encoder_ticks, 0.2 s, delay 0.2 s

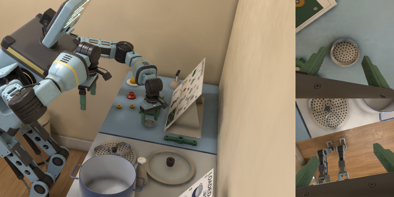R joints 150 52 -85 118 -59 106 -108, 385 -226 329, 0 0 -100, 0 -100 0, 110. L joints 114 22 -95 73 88 -82 8, 600 125 35, 0 -1 -100, -69 -72 1, 73. Torso joints 371. Base. Camera 791 -1416 1132, -12 84 -53, 98 19 9
3751,2636,1084,3390,1376,3250,814,110,3347,2293,966,2876,3046,1120,2140,73,371,0,0,2048

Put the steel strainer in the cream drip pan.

3751,2636,1084,3390,1376,3250,814,110,3333,2289,963,2868,3035,1132,2137,72,371,0,0,2048
